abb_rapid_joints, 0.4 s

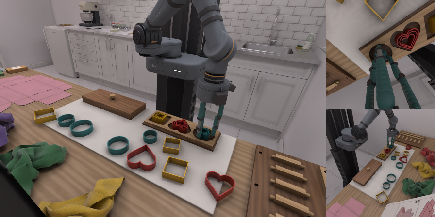R joints 9 -77 42 104 -10 39 47, 357 328 44, 0 1 -100, 18 -98 -1, 49. Torso joints 744. Camera 901 440 437, -76 -41 -50, -49 87 4
MoveAbsJ [9.3,-77.3,41.7,104.0,-9.5,39.0,47.1], vmax, fine, tool0;
g_MoveTo 48.7;
Set_torso [743.7];

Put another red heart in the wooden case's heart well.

MoveAbsJ [7.6,-74.6,38.1,102.3,-11.3,45.4,46.4], vmax, fine, tool0;
